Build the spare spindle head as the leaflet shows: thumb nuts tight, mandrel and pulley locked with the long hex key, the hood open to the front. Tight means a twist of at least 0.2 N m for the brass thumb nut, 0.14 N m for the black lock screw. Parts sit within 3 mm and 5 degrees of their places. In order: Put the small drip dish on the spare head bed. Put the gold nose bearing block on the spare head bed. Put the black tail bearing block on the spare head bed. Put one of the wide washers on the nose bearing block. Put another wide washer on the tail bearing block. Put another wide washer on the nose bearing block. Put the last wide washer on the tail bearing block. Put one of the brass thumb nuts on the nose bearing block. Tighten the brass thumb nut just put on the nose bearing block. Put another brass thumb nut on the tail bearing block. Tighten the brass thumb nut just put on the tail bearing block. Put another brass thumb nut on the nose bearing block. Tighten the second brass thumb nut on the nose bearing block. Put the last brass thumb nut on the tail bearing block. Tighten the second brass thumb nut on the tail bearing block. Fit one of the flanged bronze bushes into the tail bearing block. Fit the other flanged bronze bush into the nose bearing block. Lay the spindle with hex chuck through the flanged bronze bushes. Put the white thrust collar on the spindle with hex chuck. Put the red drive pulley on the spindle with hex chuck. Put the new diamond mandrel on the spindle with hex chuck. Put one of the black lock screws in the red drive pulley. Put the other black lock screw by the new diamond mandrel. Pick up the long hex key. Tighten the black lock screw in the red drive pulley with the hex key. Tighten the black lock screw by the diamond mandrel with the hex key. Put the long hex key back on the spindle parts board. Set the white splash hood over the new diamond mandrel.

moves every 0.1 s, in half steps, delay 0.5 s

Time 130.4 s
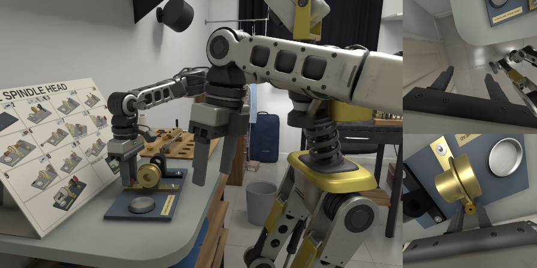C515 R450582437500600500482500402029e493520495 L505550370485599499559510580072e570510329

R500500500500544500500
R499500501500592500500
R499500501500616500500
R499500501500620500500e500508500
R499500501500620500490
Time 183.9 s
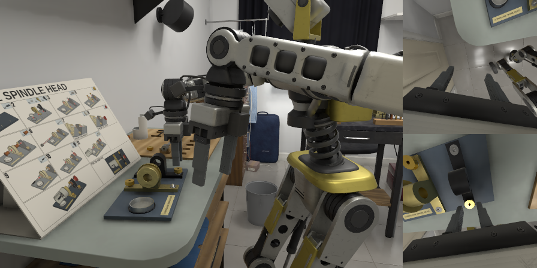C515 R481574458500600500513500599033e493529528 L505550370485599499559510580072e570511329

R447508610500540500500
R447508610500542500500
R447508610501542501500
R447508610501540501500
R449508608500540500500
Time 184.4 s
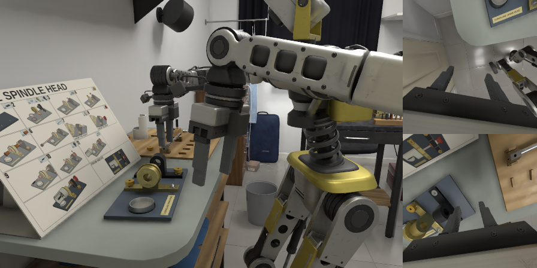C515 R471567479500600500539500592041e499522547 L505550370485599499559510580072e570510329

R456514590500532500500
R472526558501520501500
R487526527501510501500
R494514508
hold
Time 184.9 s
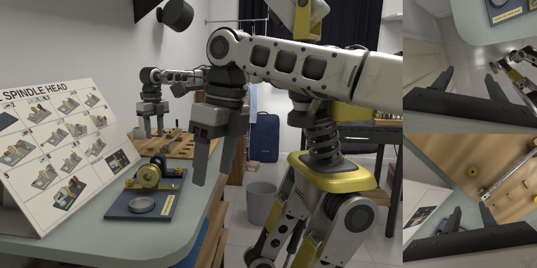C515 R455569512500600500573500568041e508521561 L505550370485599499559510580072e570510329

hold
hold
hold
R500500500
hold
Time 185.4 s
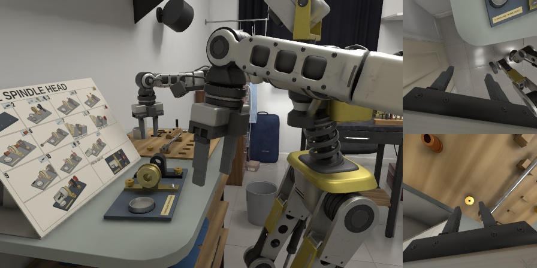C515 R449574525500600500584500554041e510522564 L505550370485599499559510580072e570510329

hold
R500520500
R500540500
R501550499
R499546499
R500536500
R500524500
R500512500
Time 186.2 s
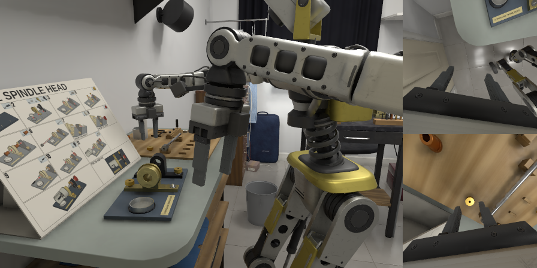C515 R449577525500600500584500554041e510522563 L505550370485599499559510580072e570510329

hold
hold
R500500500500502500475
hold
R500500500500500500500
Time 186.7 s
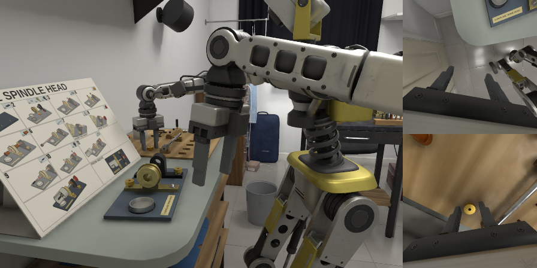C515 R449586525500600500584500554041e510526563 L505550370485599499559510580072e570510329

hold
hold
R500500500500500500490
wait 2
R500470500
R506442494500494500500
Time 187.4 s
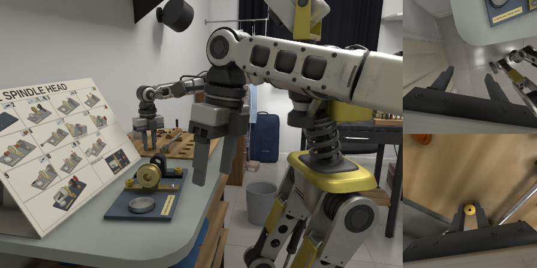C515 R448587525500600500584500554024e510526562 L505550370485599499559510580072e570510329

R529440466500472500500
R556460434500450500500
R571480415500436500500
R574494409500430497500e490498490
R572500405500426497500
R568500403500424500500
R562500406500424500500
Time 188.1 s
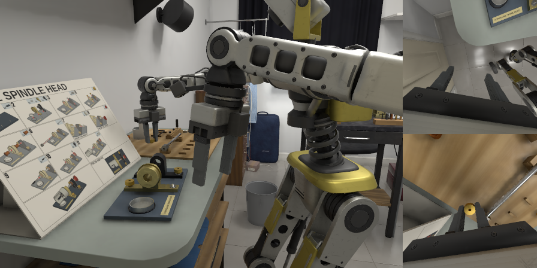C515 R451578523500600500579500561024e510523564 L505550370485599498559510580072e570510329

R554500409499426499500
R542500417499432499500
R532500424500436500500
R525500423500436500500
R521500415500432500500
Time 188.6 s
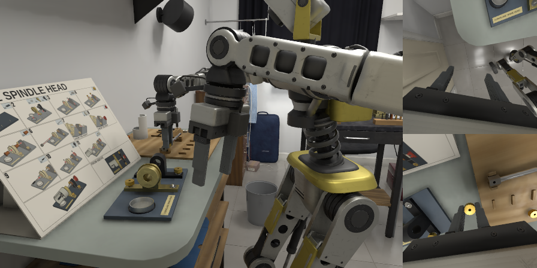C515 R471575496499600500519500598024e507524560 L505550370485599498559510580072e570510329

R516500410499428499500
R509500405499424499500
R500500402499424501500
R493500398499424501500
R489498397499424501500
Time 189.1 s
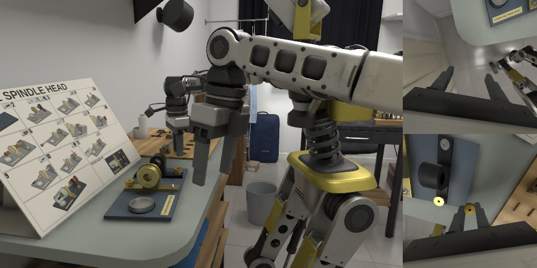C515 R481575474500600500458500591024e499525546 L505550370485599498559510580072e570510329

R489502402500426500500
R491514428499444501500
R492524457499468501500
R495520483497486500500
hold
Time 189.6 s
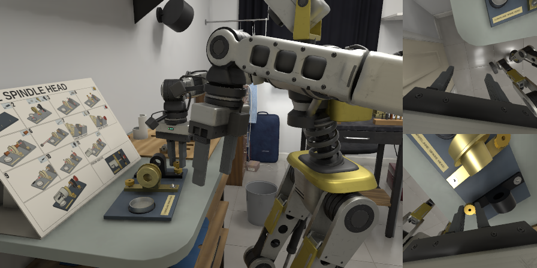C515 R482575448500600500409500542024e491525522 L505550370485599498559510580072e570510329

R500500500500500500500
hold
hold
hold
hold
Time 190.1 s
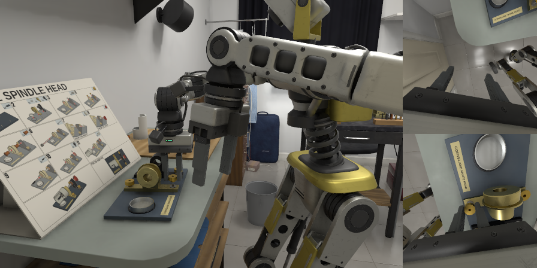C515 R480579434500600500400500507024e491524505 L505550370485599498559510580072e570510329

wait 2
R499504501
R499508501
R499510501
R499508501
R501506501
R501504501
R500504500
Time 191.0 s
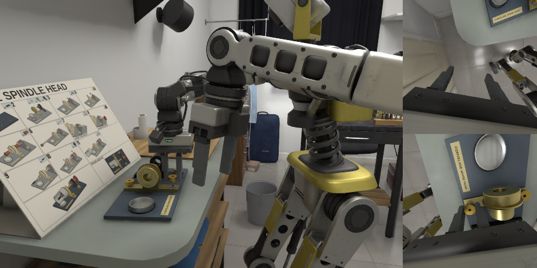C515 R480579434500600500400500507024e491524505 L505550370485599499559510580072e570510329

R500504500
R500504500
R500504500
hold
hold
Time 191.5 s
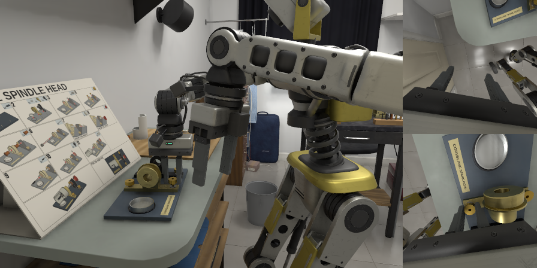C515 R480581434500600500400500507024e492525506 L505550370485599499559510580072e570510329

R500504500500546500500
R500504500500590500500
R500504500500610500500
R499504501500614500500
R499504501500614500500
R499504501500614500500
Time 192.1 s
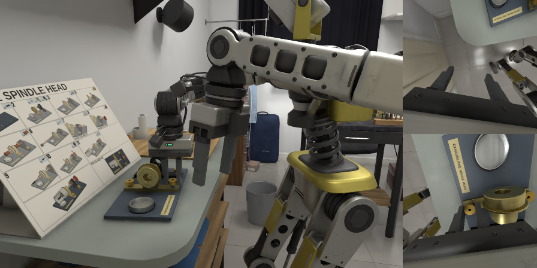C515 R480582434500600500400500507024e492526506 L505550370485599499559510580072e570510329

R499504501500614500500
R499504501500614500500
R499504501500614500500
R499504501500614500500
R497504503500614500500
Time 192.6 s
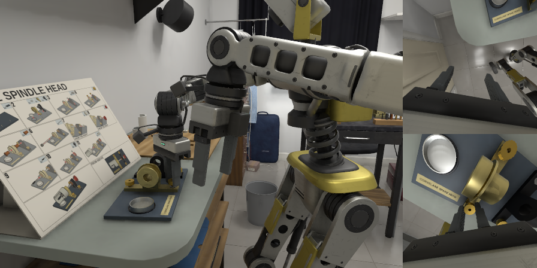C515 R480582434500600500446500584024e492529505 L505550370485599499559510580072e570510329

R499504504500614500500
R499504504500614500500
R499504504500606500500
R499504504500568500500
hold
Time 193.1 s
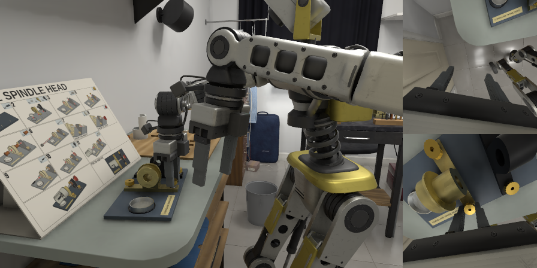C515 R480582434500600500544500590024e494532505 L505550370485599499559510580072e570510329

R499504504500506500500
hold
R500500500500500500500
hold
hold
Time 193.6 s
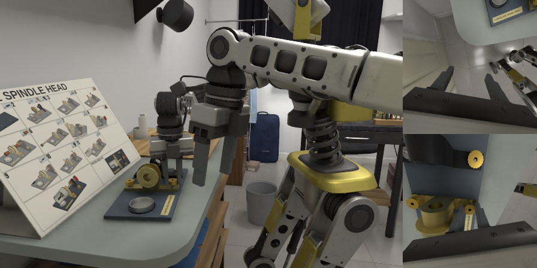C515 R480582434500600500598500522024e495536504 L505550370485599499559510580072e570510329

hold
R500502503500454500510
R499504504500406500505
R499504504501384501500
R499504504501382501500
R499504504501380501500
R499504504501380501500
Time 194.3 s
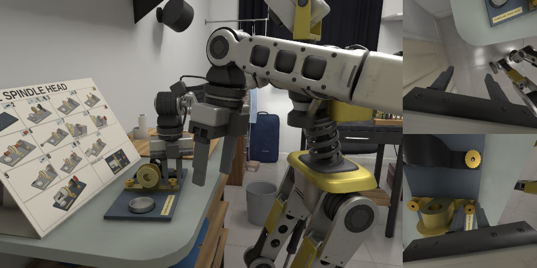C515 R480582434500600499598500520024e495537504 L505550370485599499559510580072e570510329

R500500500500382500500
R501500499500382500500
R500500500500382500500
R500500500500382500500
R500500500500382500500
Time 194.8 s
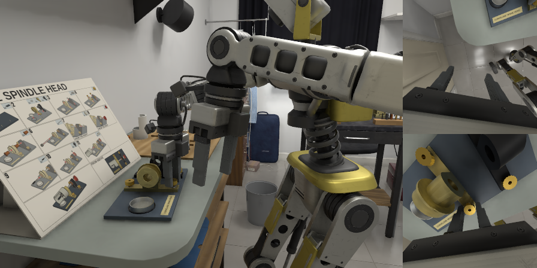C515 R480582434500600500548500588027e493532505 L505550370485599499559510580072e570510329

R500500500500382500500
R500500500500382500500
R500498500500382500500
R500500500500382500500
R500500500500382500500
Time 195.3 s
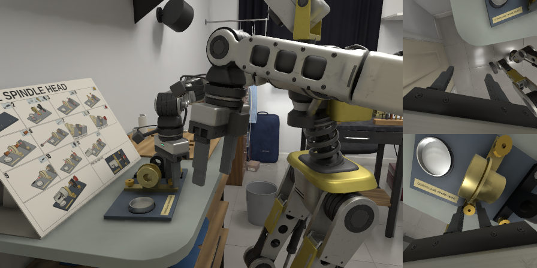C515 R480582434500600500445500583029e492527505 L505550370485599499559510580072e570510329

R501500496499380499500
R499500499500382500500
R499500501500382500500
R503498497500380500500
R503500497501380499500
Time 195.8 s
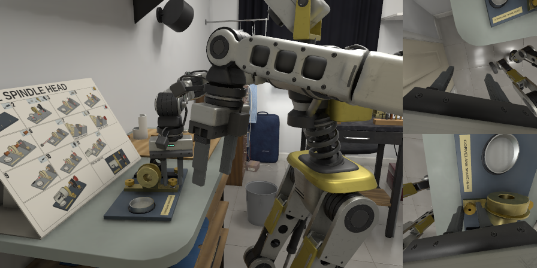C515 R480582435500600500400500490029e491524506 L505550370485599499559510580072e570510329

R501500499500382500500
R499500501500382500500
R499500501500382500500
R500500500500382500500
R500500500500390500500
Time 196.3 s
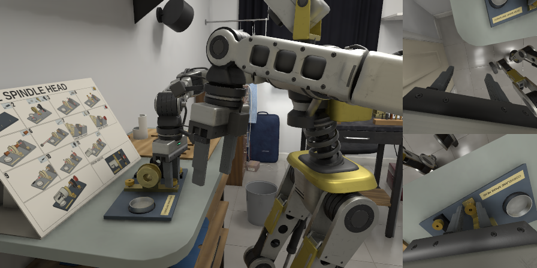C515 R480582435500600500462499408029e491521506 L505550370485599498559510580072e570510329

R500500500500430500500
R500500500500482500488
R500500500500544500500
R500500500500592500500
R499500501500616500500e501514501
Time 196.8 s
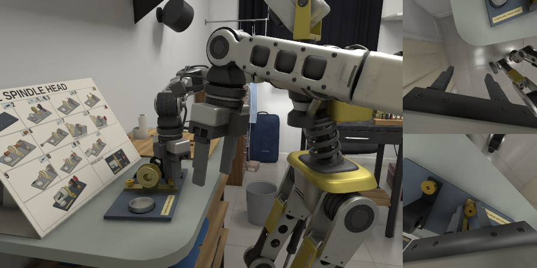C515 R480582434500600500572500430029e490519505 L505550370485599499559510580072e570510329

R499500501500620500500
R499500501500620500490
R499500501500620500500
R497500503500620500500
R497500503500620500500
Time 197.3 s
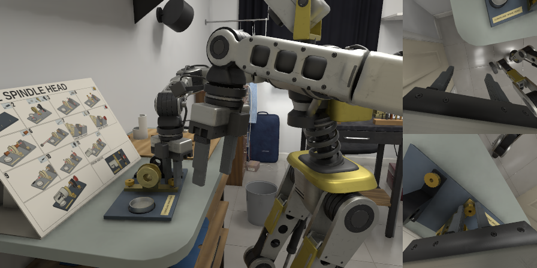C515 R480582434500600500570500429024e491519505 L505550370485599499559510580072e570510329

R497500503500620500500
R499500504500620500500
R499500504500620500500
R499500504500620500500
R500500506500620500500
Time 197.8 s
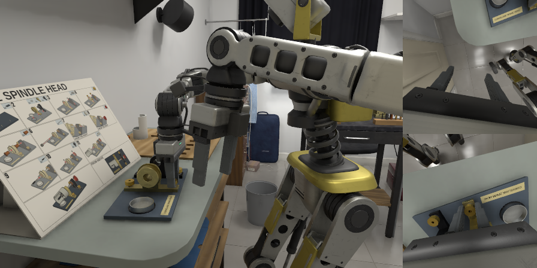C515 R480582434500600499479499402024e491522505 L505550370485599499559510580072e570510329

R500500506500614500500
R500498506501588499500
R500498506501558499500
R501498504501544499500
R501498504501540499500
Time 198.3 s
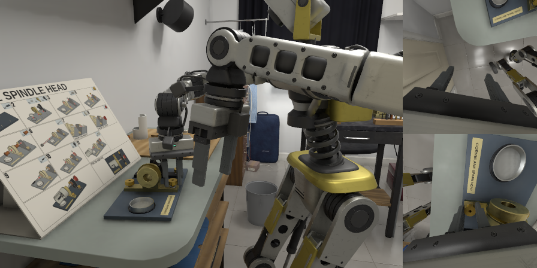C515 R480582434500600500404500474024e491524505 L505550370485599499559510580072e570510329

R501498504501538499500
R501498504501544499500
R501498504500572500500
R501498504499596499500e504518501
R501498504500584497500
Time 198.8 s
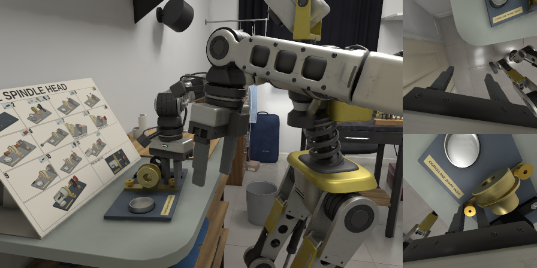C515 R480582434500600500414500551024e492526505 L505550370485599499559510580072e570510329

R503498503501558499500
R503498503501542499500
R503498503500538500500
R503498503500538500500
R503498503500544497500
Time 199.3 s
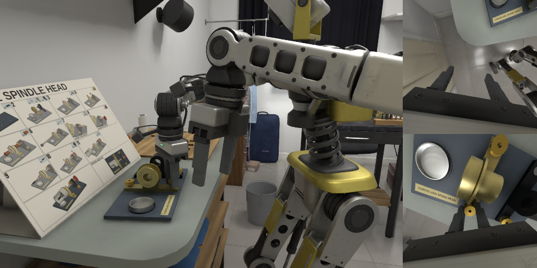C515 R479583434499600500459500591024e492528505 L505550370485599499559510580072e570510329

R503498503499572499500
R503498503500602500500
R503498503500616500500
R501498501499618499500
R503498500499620499500
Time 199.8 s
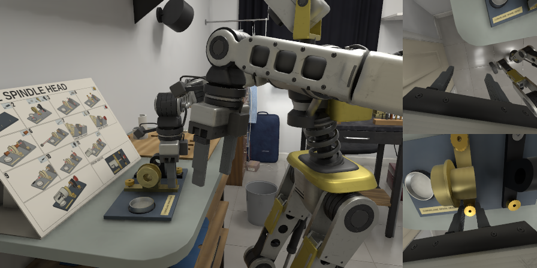C515 R479583434499600500502500600024e493530505 L505550370485599499559510580072e570510329

R501498501500612500500
R501498501500570500500
R500498500500526500500
hold
hold
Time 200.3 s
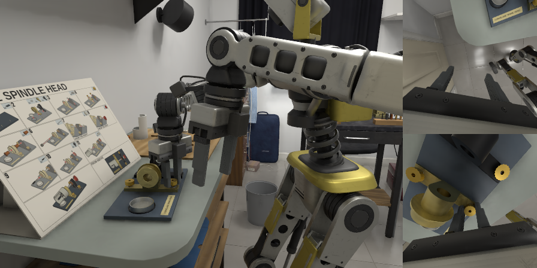C515 R480583434500600500579500562024e494534505 L505550370485599499559510580072e570510329

R500498500500500500500
hold
R500498500500474500510
R500498500500428500505
R497498497499394501500
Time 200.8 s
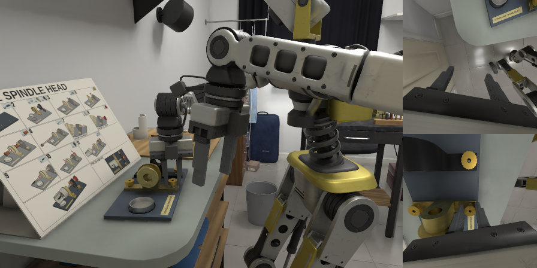C515 R480583434500600500599500513024e495536504 L505550370485599499559510580072e570510329

R499500499500380500500
R501500501500380500500
R501500496500380500500
R510500490501376499500
R504500499503378500500
R500500503500378500500
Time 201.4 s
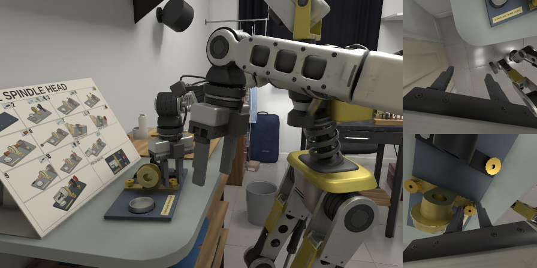C515 R480582434500600500577500563029e494534505 L505550370485599499559510580072e570510329

R499500501500380500500
R500500500500380500500
R500500500500380500500
R499500501500380500500e499496501
R500498500500380500500
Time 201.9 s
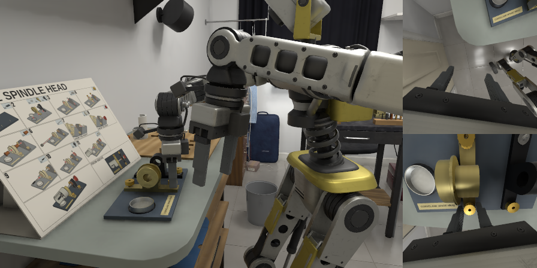C515 R480582434500600500479500598029e493529505 L505550370485599499559510580072e570510329

R501500499500380500500
R500500500500380500500
R500500500500380500500
R500500500500382500500
R500500500500382500500
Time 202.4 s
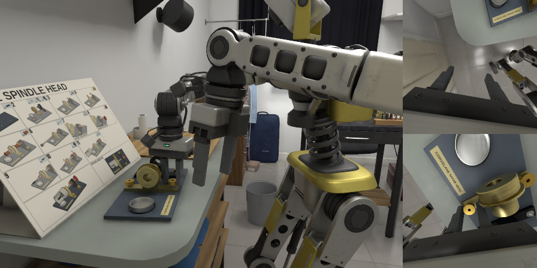C515 R480582434500600500403500525029e492525506 L505550370485599498559510580072e570510329

R500500500500380500500
R500500500500380500500
R500500500500380500500
R500500500500380500500
R500500500500380500500
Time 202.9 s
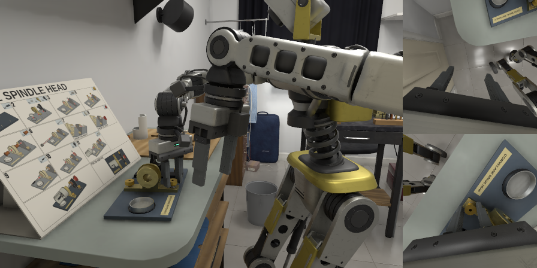C515 R480582434500600500433500426029e491523506 L505550370485599499559510580072e570510329

R500500500500380500500
R500500500500380500500
R500500500500406500500
R500500500500454500500
R500500500500514500487
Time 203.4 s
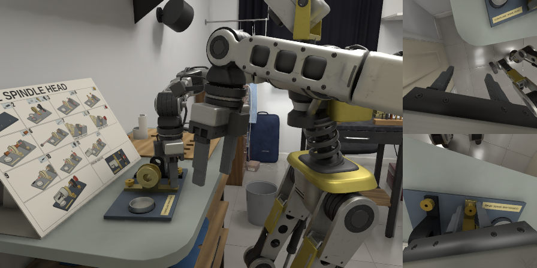C515 R480582434500600500526500403029e491520506 L505550370485599499559510580072e570510329

R500500500500572500500
R500500500500608500500
R497500500500618500500
R497500500500620500500
R499500501500620500490
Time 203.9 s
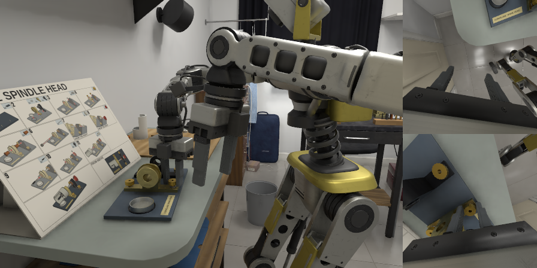C515 R480582434500600500590500455027e490519505 L505550370485599499559510580072e570510329

R497500503500620500500
R497500503500620500500
R497500503500620500500e501512501
R497500503500620500500
R499500504500620500500
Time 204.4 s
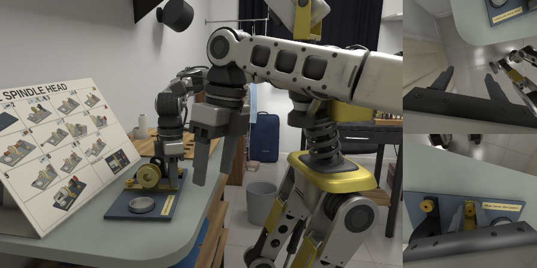C515 R480582434500600500513500401024e491520505 L505550370485599499559510580072e570510329

R499500504500620500500
R499500504500620500500
R500498506500620500500
R500498506501620499500
R500498506501620499500e504518501
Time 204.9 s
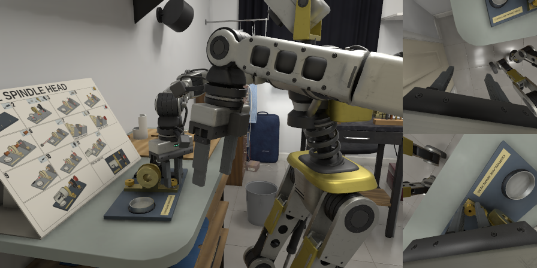C515 R480582434500600500425500434024e491522505 L505550370485599499559510580072e570511329

R501498504501620499500
R503498506501620499500
R503498506501620499500
R504498504500620497500
R503498503499620499500
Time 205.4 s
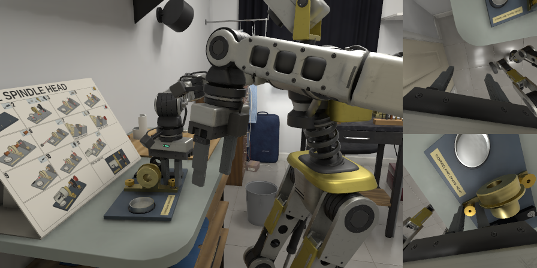C515 R480582434500600499407500537024e491525505 L505550370485599499559510580072e570511329

R503498503499620499500
R503498503499618499500
R504498501499618499500
R503498500499620499500
R503498500499620499500
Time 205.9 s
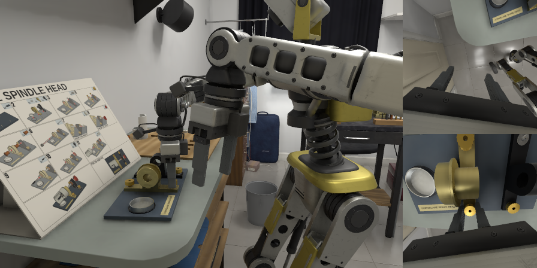C515 R479583434499600500502500600024e493529505 L505550370485599499559510580072e570510329

R503498500500594500500
R500498500500546500500
R500498500500512500500
hold
hold
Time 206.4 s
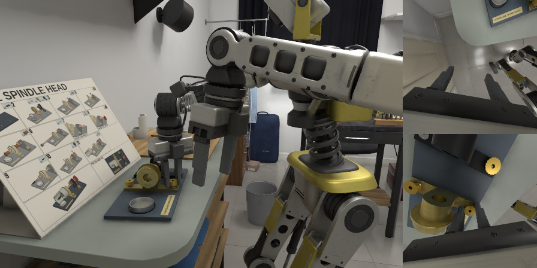C515 R480583434500600500584500554024e494534505 L505550370485599499559510580072e570510329

hold
hold
R500496500
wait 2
R500496500500452500510
R500496500500402500505
R500496500500382500500
R499500499500380500500
R500502500500380500500
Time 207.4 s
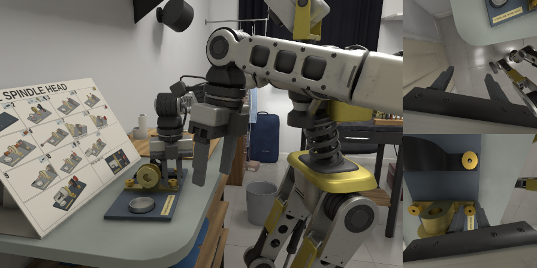C515 R480583434500600500599500514024e495536505 L505550370485599499559510580072e570510329

R501500499500380500500
R500500500500380500500
R500500500500380500500
R500500500500380500500
R500500500501380501500
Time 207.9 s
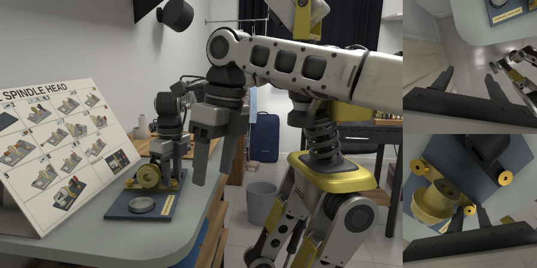C515 R480582435500600500561500579029e493531505 L505550370485599499559510580072e570510329

R500500500500380500500
R500500500500380500500
R499500501500382500500
R500500500500380500500
R500500500500380500500
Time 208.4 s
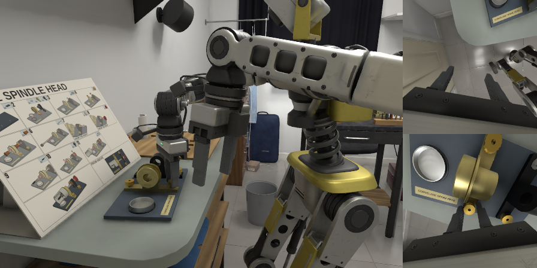C515 R480582434500600500447500585029e492527506 L505550370485599499559510580072e570510329

R500500500500380500500
R504500496499380499500
R510500485499376499500
R501500496501378501500
R499500501500380500500
